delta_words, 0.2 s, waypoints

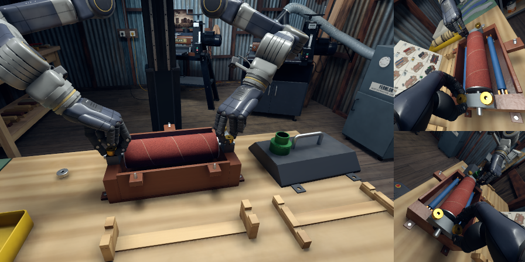R -210 281 417, -1 100 -1, 96 1 27, 18, tips 14 31 124, 24 64 125, 6 63 125, -10 41 57, -22 41 52. L 87 279 475, 0 100 0, 79 -1 61, 17, tips 15 -31 124, 24 -64 125, 5 -64 125, -10 -40 58, -21 -40 53. Base. Camera 397, 0 48 88, 100 0 0

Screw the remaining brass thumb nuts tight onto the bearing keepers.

R right 0 cw 22 close 15t503515496i499493498m501493497r500501499l500500500 L near 1 cw 22 close 15t501484495i499507498m500509497r500500499l500500500 B501500500
